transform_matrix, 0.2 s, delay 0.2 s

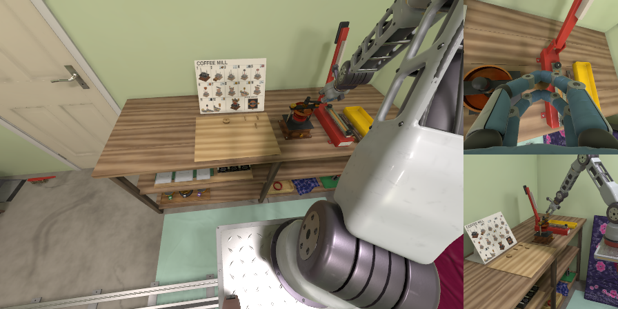R 811 -348 229, 59 -31 -75, -6 -94 33, 0, tips 19 -4 144, 18 5 144, -18 5 145, -18 -4 145. Base. Head -6 54. Camera 195 183 672, 58 -6 -81, -10 -99 0
matrix: 0.807 -0.063 0.587 0.811 0.149 -0.940 -0.306 -0.348 0.571 0.334 -0.750 0.229; gripper: 0.000; thumb: 0.019 -0.004 0.144; index: 0.018 0.005 0.144; middle: -0.018 0.005 0.145; ring: -0.018 -0.004 0.145
base: 0.000 0.000 0.000
head: -0.101 0.949

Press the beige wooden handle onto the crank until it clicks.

matrix: 0.820 -0.056 0.569 0.809 0.147 -0.941 -0.304 -0.349 0.553 0.333 -0.764 0.225; thumb: 0.019 0.026 0.123; index: 0.018 -0.037 0.109; middle: -0.018 -0.038 0.109; ring: -0.018 0.038 0.109
